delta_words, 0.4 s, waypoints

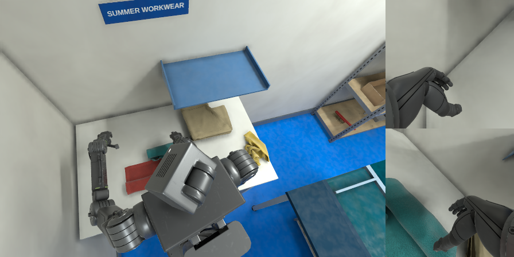R -52 1137 499, -6 100 5, -42 -7 91, 71, tips 13 -3 105, 18 81 106, 3 80 105, -11 81 102, -23 82 89. L -416 1080 476, -2 100 8, 22 9 -97, 42, tips 13 -12 105, 18 -66 105, 3 -67 105, -10 -67 102, -23 -69 92. Base. Camera 1214, 5 88 47, 100 -6 0

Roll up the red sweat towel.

R left 11 up 9 near 5 tipnear 2 close 1t500501500i500500500m500500500r500500500l500501500 L right 0 close 1t500500500i500500500m500499500r500500500l500500500
